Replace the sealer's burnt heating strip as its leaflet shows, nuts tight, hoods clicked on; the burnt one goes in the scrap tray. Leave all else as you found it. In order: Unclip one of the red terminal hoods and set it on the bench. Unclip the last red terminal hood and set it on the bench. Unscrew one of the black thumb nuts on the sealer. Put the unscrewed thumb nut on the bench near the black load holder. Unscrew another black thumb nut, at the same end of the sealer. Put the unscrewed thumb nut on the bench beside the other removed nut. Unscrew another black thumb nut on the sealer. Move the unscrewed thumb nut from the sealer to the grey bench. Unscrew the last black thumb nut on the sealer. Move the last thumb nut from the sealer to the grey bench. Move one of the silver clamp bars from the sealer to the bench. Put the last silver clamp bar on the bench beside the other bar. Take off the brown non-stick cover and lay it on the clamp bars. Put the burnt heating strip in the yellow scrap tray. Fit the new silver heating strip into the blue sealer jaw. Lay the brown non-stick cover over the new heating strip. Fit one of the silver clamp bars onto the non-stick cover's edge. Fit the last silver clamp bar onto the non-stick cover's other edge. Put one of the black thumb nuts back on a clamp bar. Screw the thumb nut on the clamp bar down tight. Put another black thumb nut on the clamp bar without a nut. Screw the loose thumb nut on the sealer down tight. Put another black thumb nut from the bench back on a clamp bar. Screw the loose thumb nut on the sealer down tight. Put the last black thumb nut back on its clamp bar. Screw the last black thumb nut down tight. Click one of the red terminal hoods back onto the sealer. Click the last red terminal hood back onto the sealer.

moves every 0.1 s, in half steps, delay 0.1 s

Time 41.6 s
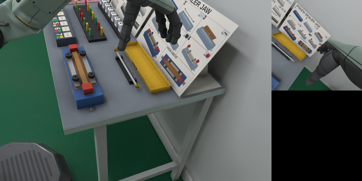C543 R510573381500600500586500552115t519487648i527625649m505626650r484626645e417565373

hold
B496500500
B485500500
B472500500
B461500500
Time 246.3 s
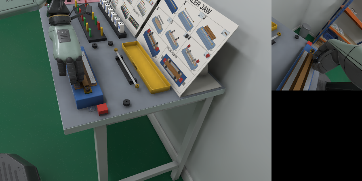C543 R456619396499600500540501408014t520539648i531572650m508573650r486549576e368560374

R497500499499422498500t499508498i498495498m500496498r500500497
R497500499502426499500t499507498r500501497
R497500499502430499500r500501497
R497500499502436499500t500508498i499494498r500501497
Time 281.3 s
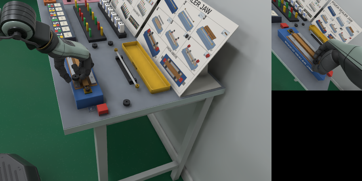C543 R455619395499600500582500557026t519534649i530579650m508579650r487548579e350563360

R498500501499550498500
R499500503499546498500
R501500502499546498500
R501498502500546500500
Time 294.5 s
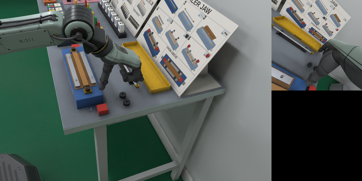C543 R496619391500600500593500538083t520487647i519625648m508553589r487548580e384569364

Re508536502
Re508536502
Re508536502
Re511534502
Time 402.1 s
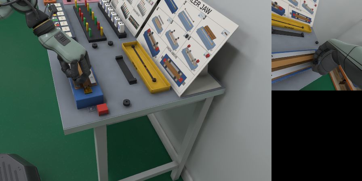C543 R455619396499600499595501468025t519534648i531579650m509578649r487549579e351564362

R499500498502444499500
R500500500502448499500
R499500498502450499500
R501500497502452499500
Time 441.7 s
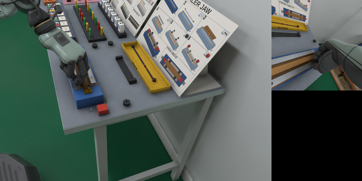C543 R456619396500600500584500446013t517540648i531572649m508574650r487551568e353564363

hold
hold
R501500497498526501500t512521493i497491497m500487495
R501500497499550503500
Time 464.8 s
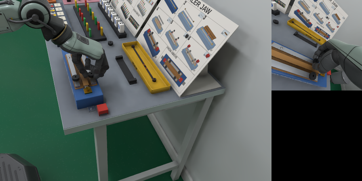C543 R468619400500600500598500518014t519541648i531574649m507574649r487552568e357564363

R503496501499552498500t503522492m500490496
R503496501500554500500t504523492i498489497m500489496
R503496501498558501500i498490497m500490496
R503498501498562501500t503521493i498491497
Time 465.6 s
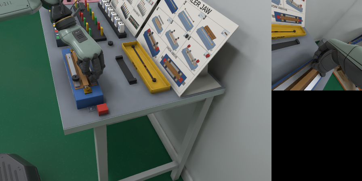C543 R468619401501600500573500431014t518540648i531573649m508573649r487552568e367561372

R503498501499580503500t503512496i499496498m500495498
R504498499499582503500t503511497i499497499
R504498499499582503500m500495498
R502496499499578503500t504514496i499496499m500494498
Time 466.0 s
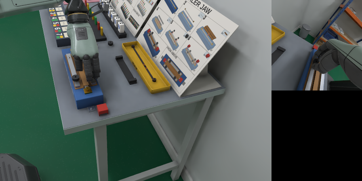C543 R468619401501600500519500402015t518540648i531573649m508574649r487552568e383555383

R502496499499570503500t504512497m500495498
R503498498501546504500t501504499i500498499m500498499
R502496499501520504500t500499500i500500499m500500499
R501496497501508502500t500499500i500501500m500501500
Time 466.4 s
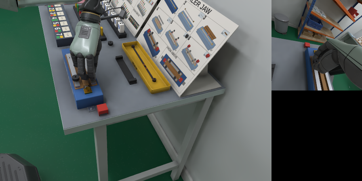C543 R469619401501600500477500403015t517540648i531573649m508575650r487552568e398545390

Rt500499500
Rt500499500i500501500m500501500
R500500500t501498500i500503500m500502500
Rt501497500i500502500m500503500
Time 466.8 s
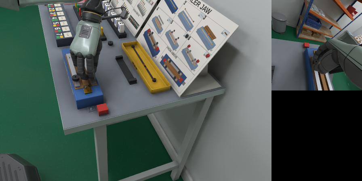C543 R469618401500600500475500403019t517537648i531575649m508576650r487552568e399544390

R500500500500496500500t501498500
R498502501500468500500m500501500r500499501
R496502501500438500500t501499500i500501501r500498505
R493500500500424500500r500499506
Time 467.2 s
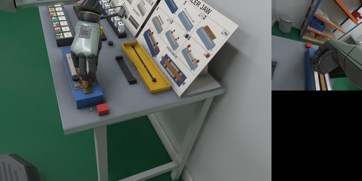C543 R469619401500600500491500400023t518535648i531577649m508579650r487551568e396546389

R496500501500420500500i500501500r500499506
R497502499500418500500i500501500m501500500r500499506
R499502498499418498500r500498505
R499500498501420497500t500499500r500499504
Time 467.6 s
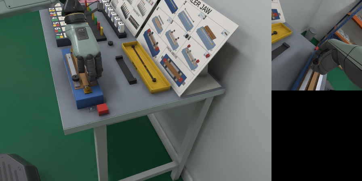C543 R468619401499600500551501414025t519534648i531578650m508579650r487549576e379557381

R497500499502424499500
R496500498502428499500
R497500499501430497500
R499502498501434497500
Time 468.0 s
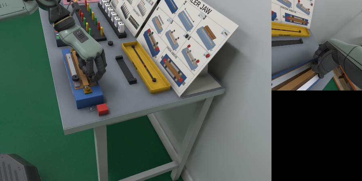C543 R468618401499600500590501456026t519534648i531578650m509579650r487549579e365562370

R499502498502440499500
R499500498502444499500
R499500498502446499500
R499500498502448499500t501500500
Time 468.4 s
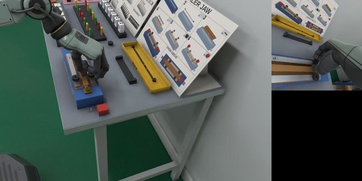C543 R468619400500600500600500500026t519534648i531578650m509579650r487549579e358563365

R502500499500450500500
R502500499500452500500
R502500499502452499500
R499502498503450501500
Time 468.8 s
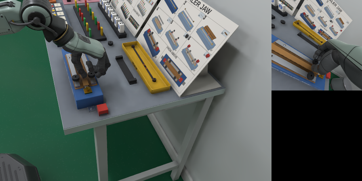C543 R468619400500600499592500538026t520534648i531578650m509579650r487549579e358563363

R499500498501448502500
R502500499500444500500
R502500499500440500500
R502500499499436503500
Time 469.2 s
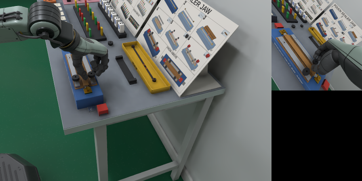C543 R468619400501600500568500573026t520534648i531578650m509579650r487549579e364563363

R502500499499432503500
R501500497501426502500
R502500499501422502500
R502500499499420503500
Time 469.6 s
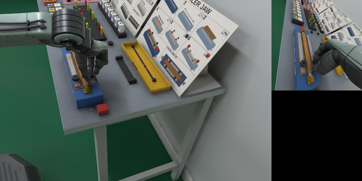C543 R468619400501600500520500598026t520534648i531578650m509579650r487549579e379559362

R502500499498418501500
R503500501498416501500
R501498502498418504500t500501500i500499500m500499500
R500498500498420504500t500504500i500495500m500495500
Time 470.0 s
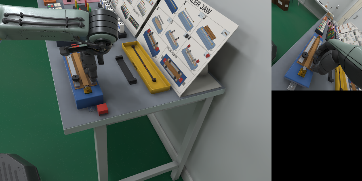C543 R469619400501600501458500591026t520534648i531578650m509579650r487549579e399550365

R500498500498422501500
R498498501498448501500t500504500m499500500
Rt500501499i499498499m500499499
R499498498498498501500t501512497i498494498m499494498r500500498
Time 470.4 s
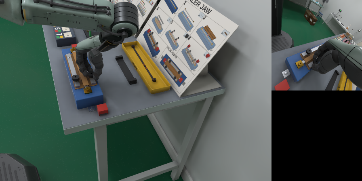C543 R469619400500600501422500563019t520537649i531575650m508576650r487549579e414538371

Rt502523492i498488496m499488495r500500496
Rt503523492
R500498500500526500500t502522492i499488496m500488495r500500497
R500498500500560500500t502520493m500489496r500500497
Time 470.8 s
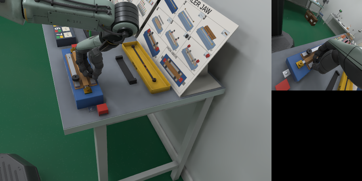C543 R469619400500600500424500565015t520540648i531574650m507574649r487549576e415537371

R499498498499578498500t502520493r500500497
R499498498499582498500t502523492i497488496m499488495r500500497
R500500500502582499500m500486494r500501497
R500500500502582499500r500501497
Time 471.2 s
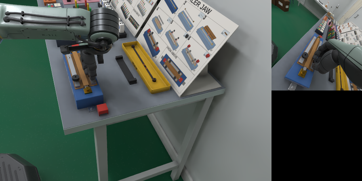C543 R468619400500600499473501596015t519540648i531573649m507575650r487549572e400549365

R500498500502582499500t502522492m500488495r500501497
R500500500499580498500t502520493i498489497
R500498500499576498500t502519494i499490497m499489496r500501498
R500498500501572497500t502518494i499491497m499490496r499502499
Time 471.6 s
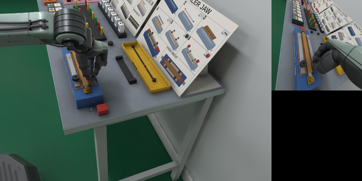C543 R468619400499600500535501594015t520540648i531573650m509574649r487550569e380559362

R500500500501568497500t501517495
R500500500500564500500t501515495i498493497m499491496
R500498500500558500500t501514496i498494498
R500498500499554498500m499492497
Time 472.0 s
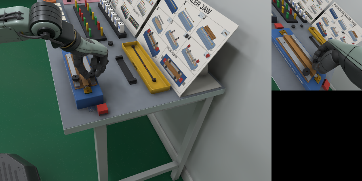C543 R468619400499600500577500564015t520539648i531573649m508574649r486552568e365562363

R500498500499552498500t501516495i499492498m500491496
R500498500500550500500
R500498500500550500500
R500500500499550498500t501515496i498493498m499492497
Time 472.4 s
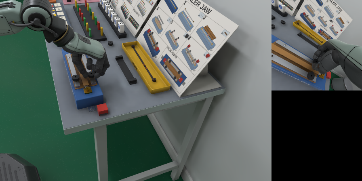C543 R468619400500600500596500529015t520539648i531573650m509574649r486552568e358563363

R500498500499550498500
R500498500500550500500t501513496i499495498m499493497
R500500500500554500500t501512496
R500500500500558500500t501511497i499496499
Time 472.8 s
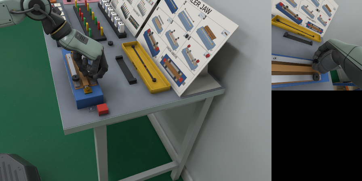C543 R468619401500600500600500490015t519539648i531573650m508574650r486552568e358563364

R500498500500560500500i499496499
R501498502498564501500t502515496i498494498m500492497
R501500502498570501500
R501500502501574502500i499493498m500491497
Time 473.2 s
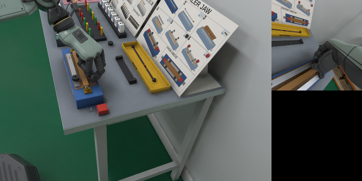C543 R468619401501600500583500445015t520539648i531573650m508574650r486552568e364562370

R501498502501576502500t501515496
R503500501499578503500
R503500501499580503500t501512497i499495499m499492497
R501500502499580503500t502511497i499497499m499493497
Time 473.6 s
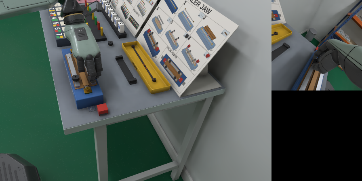C543 R469619401501600500537500407015t519539648i531572650m508574650r486552568e378557380

R501500502499578503500t502508498m499494498
R501500502501572502500t502506498i500498499m500495498
R500498500501552502500t501503499i500499500m500498499
R500498500501526502500t499500500m501500500
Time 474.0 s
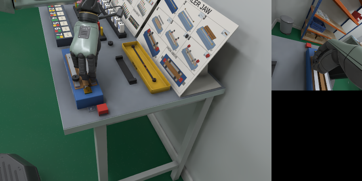C543 R469619401501600499482500402016t519538648i531573650m508575650r486552568e395547389

R501500502i499500500m500501500
Rt500499500i500501500
R500500500501500502500m500500499
Rt500498500i500502500m500501500
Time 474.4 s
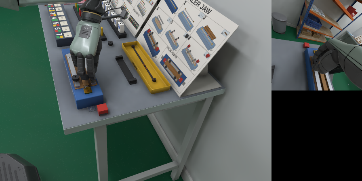C543 R469619401501600500475500403019t518537649i531574650m508576650r486552568e399544390

Rt500496500i500504500m500504500
Rt500497500i500503500
Ri500503500m500502500r500499501
R498500501500482500500m500499500r500498505
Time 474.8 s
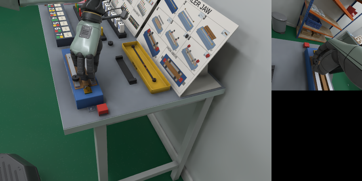C543 R469619401500600500475500403026t518534649i531578650m508580650r486552568e399544390

R498502501500450500500t501500500r500499506
R497502499500428500500r501499506
R494500499500420500500r501499506
R496500498499420498500r500499505
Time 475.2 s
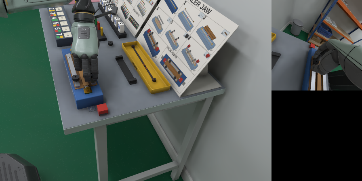C543 R469619401499600500515500401026t519534649i531579650m508579650r486550574e390551387

R499500498501418497500r500499504
R498502501502418499500
R497502499502422499500
R499500498501426497500
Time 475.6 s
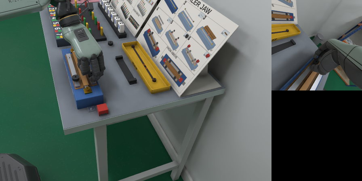C543 R468619401499600500570501429026t519534649i531579650m508579650r487549579e373559376

R498498497501430497500
R499500498502434499500
R500500500502438499500
R500500500501442497500
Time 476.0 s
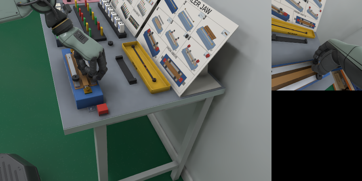C543 R468619401499600500597501474026t519534649i531579650m508579650r487549579e361563367

R499500498502446499500
R499500498502448499500
R501500497502450499500
R501500497502452499500
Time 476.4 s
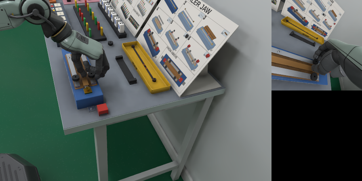C543 R468619400500600499599500516026t519534649i531579650m508579650r487549579e357563364

R502500499502450499500
R500500500501450502500
R502500499501448502500
R502500499500446500500
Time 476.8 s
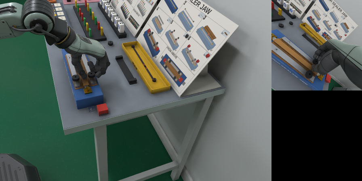C543 R468619400500600500585500552026t519534649i531579650m508579650r487549579e360563363

R502500499500442500500
R501500497501438502500
R501500497501434502500
R502500499498428501500
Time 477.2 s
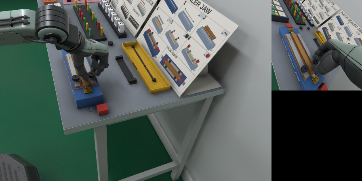C543 R468619400501600500553500585026t519534649i531579650m508579650r487549579e369562362

R502500499498424501500
R502500499499422503500
R502500499499418503500
R503498501499416503500
